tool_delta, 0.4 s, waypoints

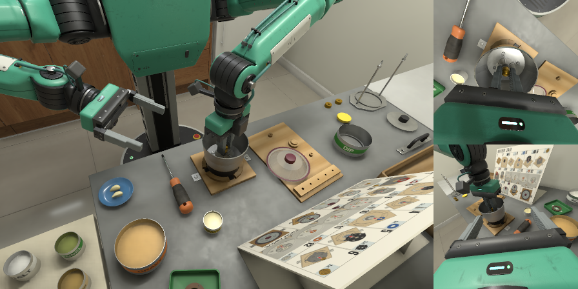R -128 368 383, 94 26 -23, -23 0 -97, 110. L 47 460 414, 0 100 0, 65 0 76, 17. Base. Camera 550, 4 74 67, 100 -6 0

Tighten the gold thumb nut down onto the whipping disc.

R500500500 L500500501500500601483 B500500500
